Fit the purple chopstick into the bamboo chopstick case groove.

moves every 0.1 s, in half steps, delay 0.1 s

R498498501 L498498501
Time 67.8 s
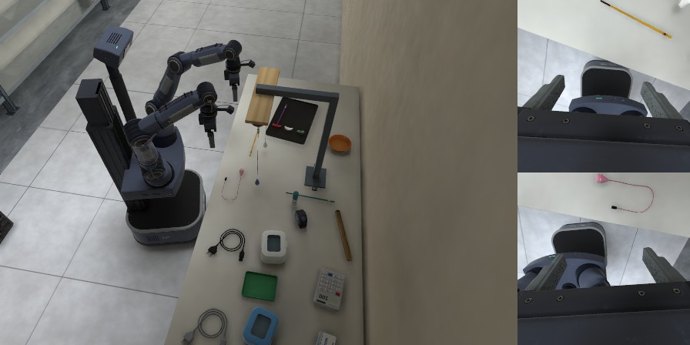C552 R455770505500600500511500401110e387742481 L475774584500600500511500401110e407748606

R498496501 L498496501
R498490501e500492500 L498492501e500492500
R498482501e500482500 L496484502e498482501
R498474501e500472500 L496472502e498472501
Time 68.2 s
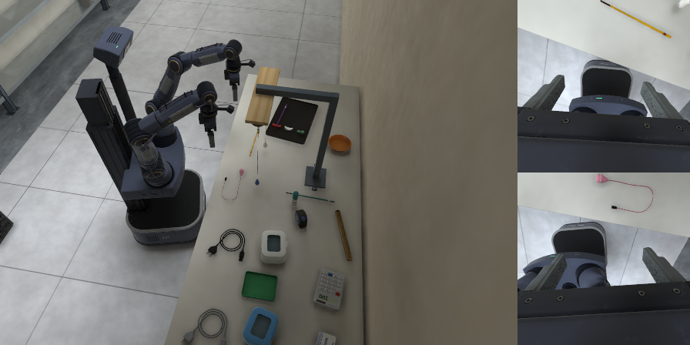C552 R455768505500600500511500401110e388741481 L475773584500600500511500401110e407748606

R496466502e500466500 L498466501e500468500
R498458501e500460500 L498458501e502460499
R498450501e503456501 L498452501e504458498
R497444499e505454502 L498442501e504456494
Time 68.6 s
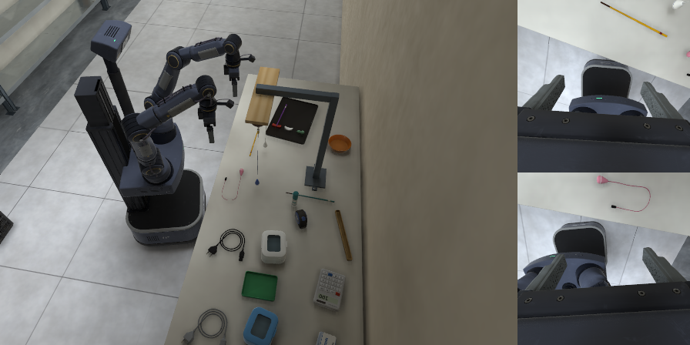C552 R455761505500600500511500401110e388735481 L475765585500600500511500401110e407741606

R498442501e504454503 L498442501e501454493
R498448501e503454501 L497448499e500454496
R496450502e501454502 L497450499e499454498
R496452502e500452500 L498450501e500452500
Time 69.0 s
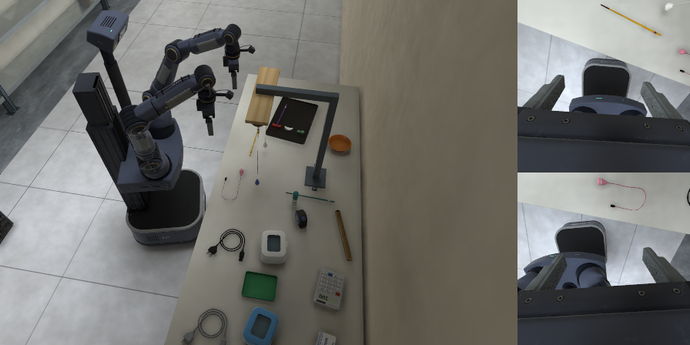C552 R455750505500600500511500401110e388725482 L475754584500600500511500401110e407731605

R496452502e500454500 L498452501e501454502
R498452501e500452500 L498452501e502454504
R498450501e501454502 L498450501e499454498
R498448501e501454502 L496448502e498454496
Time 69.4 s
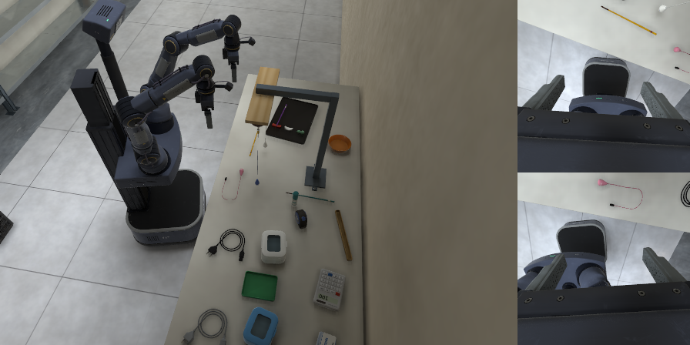C552 R455740505500600500511500401110e388715482 L475744584500600500511500401110e407721605

R496452502e501454502 L496452502e501454502
R498454501e501454502 L498452501e502454504
R498452501e501454502 L499452503e502456499
R498450501e501454502 L498450501e499454498
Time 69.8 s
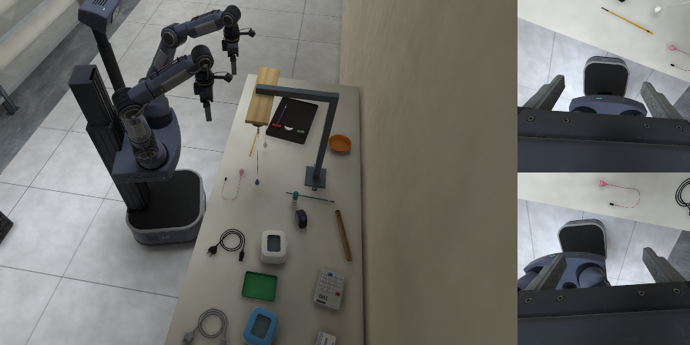C552 R455730505500600500511500401110e388705482 L475734585500600500511500401110e407711605

R496450500e500454500 L497450499e500454500
R496450502e500452500 L498450501e501454502
R498452501e500452500 L498450501e501454502
R498450501e503452501 L496450502e500452500
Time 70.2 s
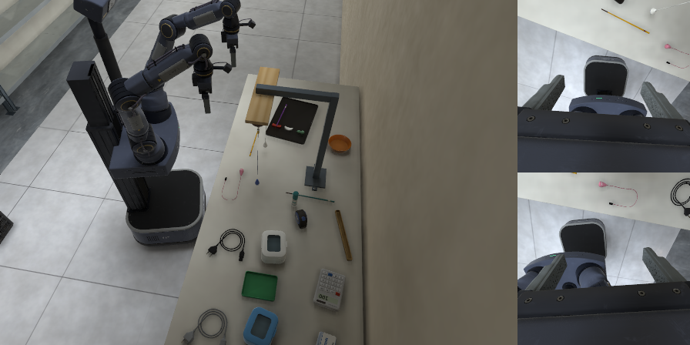C552 R455720505500600500511500401110e388695482 L475725584500600500511500401110e407702605

R498450501e501452502 L496450502e501454502
R496452502e501454502 L496450502e501454502
R496450502e500452500 L498450501e503454501
R496450500e502454499 L498450501e502454499
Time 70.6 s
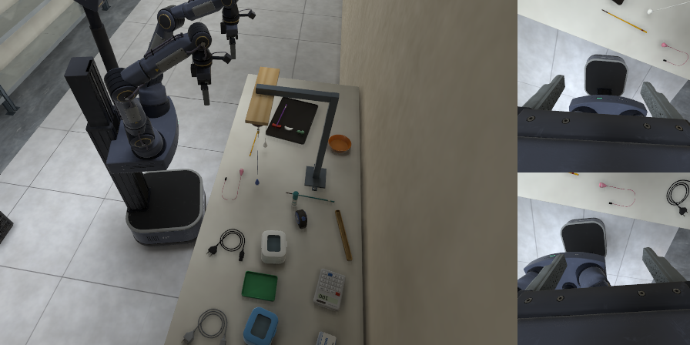C552 R455710505500600500511500401110e388685482 L475714585500600500511500401110e407692605

R497450499e503454501 L498452501e502454499
R498450501e501452502 L498450501e500454500
R497452504e501454502 L496452500e501454502
R496456502e500454500 L496456502e503456505
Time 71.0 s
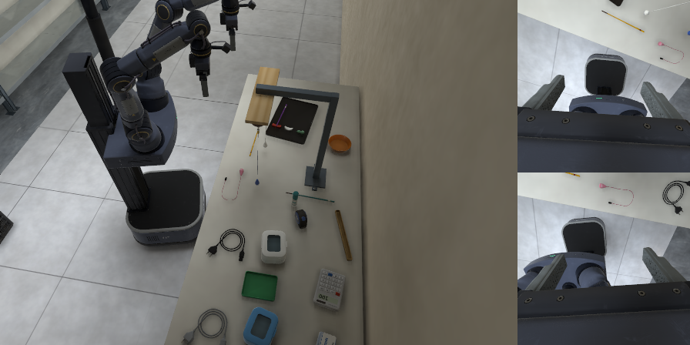C552 R455700505500600500511500401110e388675482 L475705584500600500511500401110e407682605

R497464499e497456499 L496462502e499456507
R498470501e497464499 L498470501e498462505
R496480502e500476500 L498480501e499476503
R496488502e500490500 L496490502e502492499
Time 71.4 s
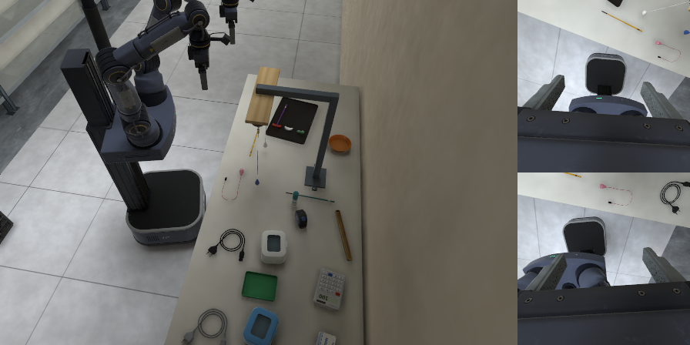C552 R455694505500600500511500401110e387666481 L475698584500600500511500401110e407672606

hold
hold
hold
B501501499
B508504493
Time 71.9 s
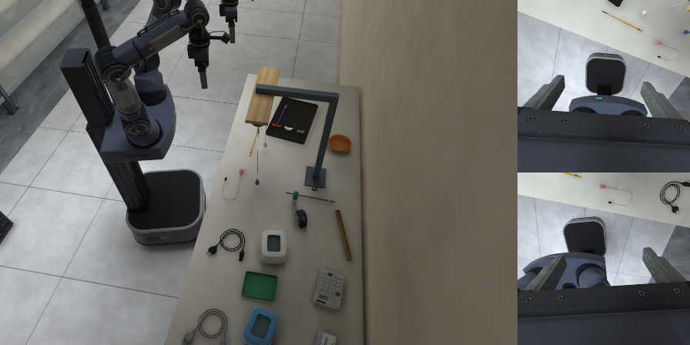C552 R455693505500600500511500401110e387665481 L475697585500600500511500401110e407671606

B521510483
B535517471
B546523462
B552525457
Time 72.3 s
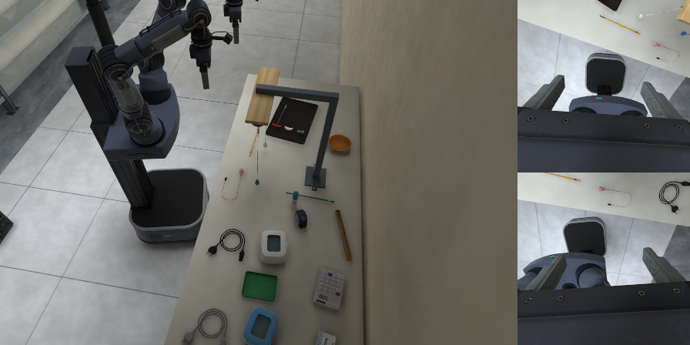C552 R459693504500600500507500400110e391665485 L482697583500600500507500400110e416671608

B554525455
R494498496 B553524456
B544521463
B532516473
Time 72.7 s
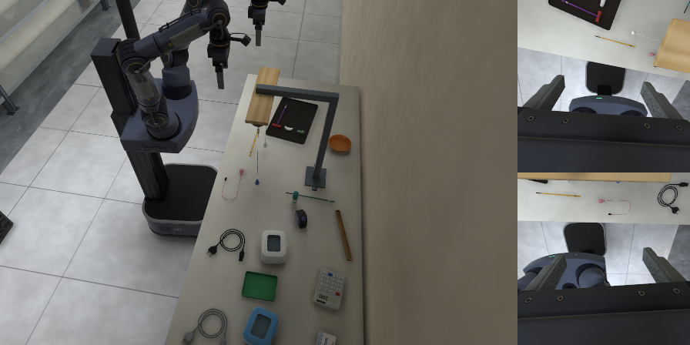C552 R474693505500600500494500400110e403665493 L506697580500600500495500400110e443671613

B518509485
hold
hold
hold
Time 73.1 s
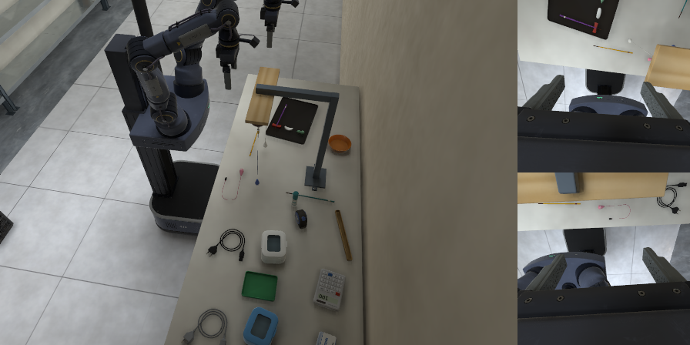C552 R479693504500600500489500401110e407665496 L516697578500600500489500401110e453671614

hold
hold
hold
hold
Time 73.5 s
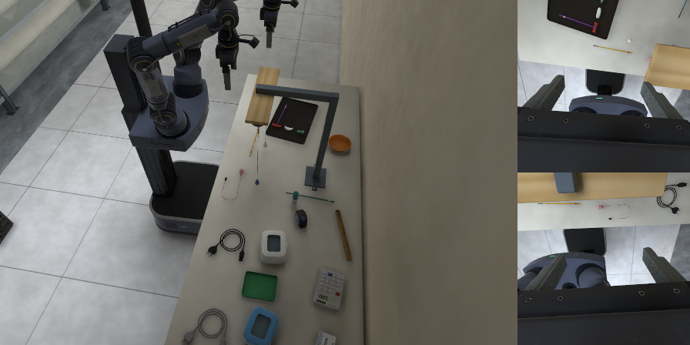C552 R479693504500600500489500401110e408665496 L515697577500600500489500401110e454671613

hold
hold
hold
L501512506500506500500
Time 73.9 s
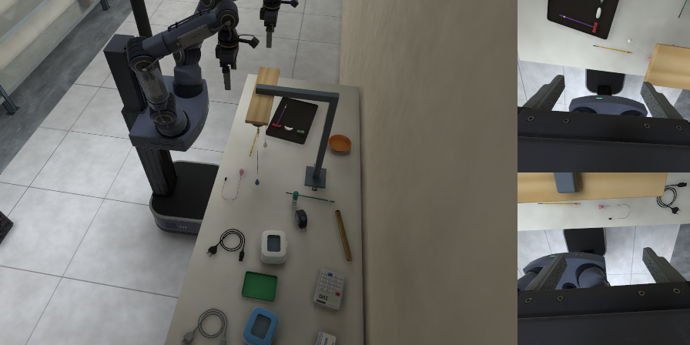C552 R479693504500600500489500401110e408665496 L515697577500600500489500401110e454671613

L504528512500514500497
L509552522500524500500
L514572531499532498491
L516586537499538498500
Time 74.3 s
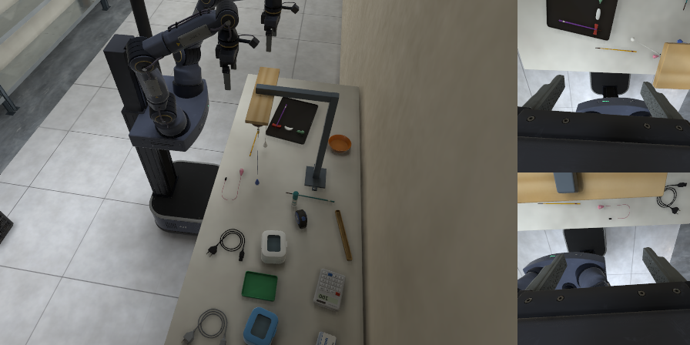C552 R479693504500600500489500401110e408665496 L517705580500600500478500403107e453670617

L516588537497540499494
L516588537500538500500
L519592537500538500494
L519592537500538500500
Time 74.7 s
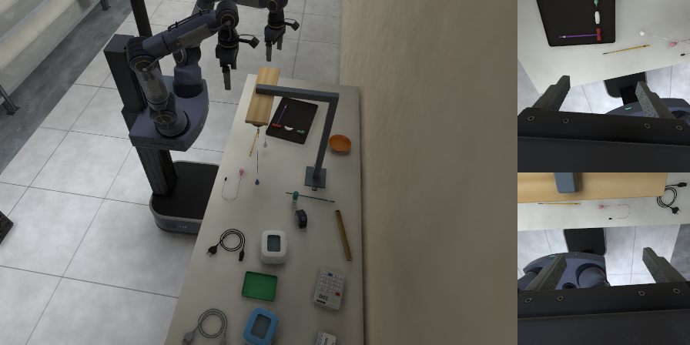C552 R479693504500600500489500401110e408665496 L520721587500600500455500411095e452670625

L517592538499540498494
L516592537499540498500
L518590536499538498494
L518590536500538500500
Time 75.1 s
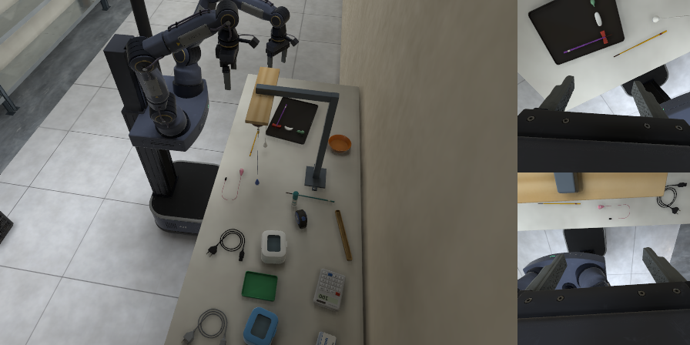C552 R479693504500600500489500401110e408665496 L525741594500600499432500427083e455671629

L519594537500538500494
L517592538499538498500
L516590537499538498494
L516590537499538498500
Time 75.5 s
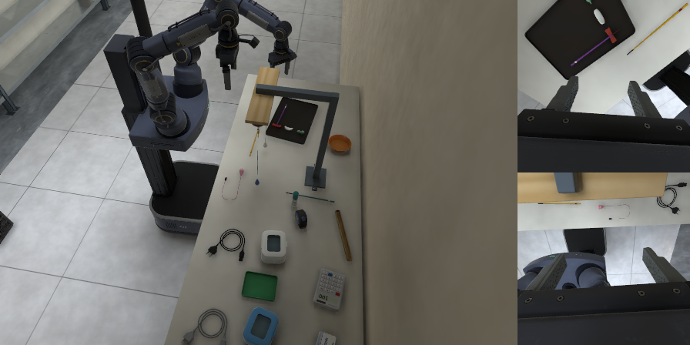C552 R479693504500600500489500401110e408665496 L529762602500600499413500451065e461676632

L518590536500538500494
L518592536500540500500
L520592535499540498495
L518590536499538498500
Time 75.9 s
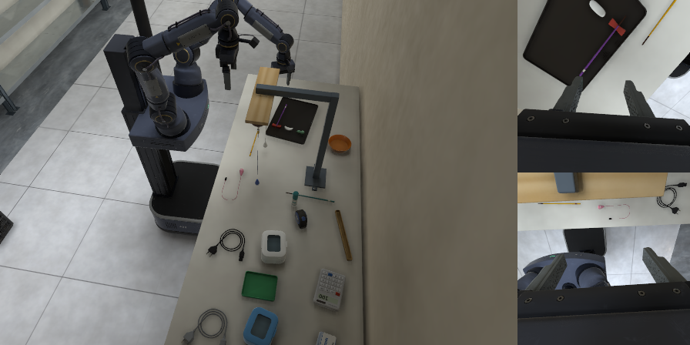C552 R479693504500600500489500401110e408665496 L533781609499600499403499477054e470683635

L516590537499538498500
L518590536499538498500
L519592537499538498500
L518590536500538500500
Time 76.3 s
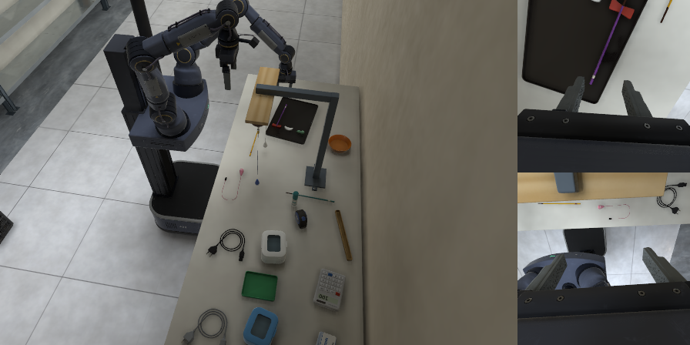C552 R479693504500600500489500401110e407665496 L537798616500600498400500501054e478693640

L517588534500538500497
L515576529499530498500
L511558521499522498497
L507538514499512498497
